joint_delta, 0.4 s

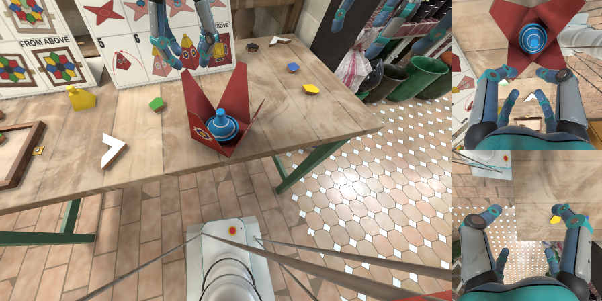R joints 76 72 -83 121 88 -75 104, 385 -282 1046, 1 0 -100, 78 -63 1, 102, tips 0 -57 123, 57 0 123, 0 58 123, -58 0 123. L joints 80 22 -77 90 -99 86 -51, 416 14 1020, 0 1 -100, -69 -72 -1, 43, tips 0 29 123, 29 0 123, 0 -28 123, -29 0 123. Torso joints 577. Base. Head -8 60. Camera 143 -10 1155, 50 -7 -86, -14 -99 0

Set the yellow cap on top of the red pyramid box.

R500500500500500500500501t500500500i500500500m500501500r500500500 L470631501532511479316501t500500500i500500500m500500500r500500500 B500500500
